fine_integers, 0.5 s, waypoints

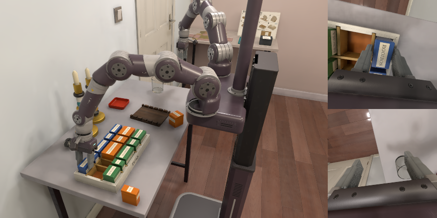R 353 -546 239, 0 0 -100, 0 100 0, 94. L 501 413 69, 0 21 -98, 100 1 0, 45. Base. Camera -69 995 813, 29 -80 -53, -94 -35 1
35334,-54592,23884,2,-31392,-20,9400,50119,41337,6934,-20946,-21214,-2209,4476,0,0,0

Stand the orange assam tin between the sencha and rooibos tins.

35326,-54593,23886,1,-31402,-39,9400,48498,37931,11214,-21663,-21089,-1806,7376,2,-2,-2
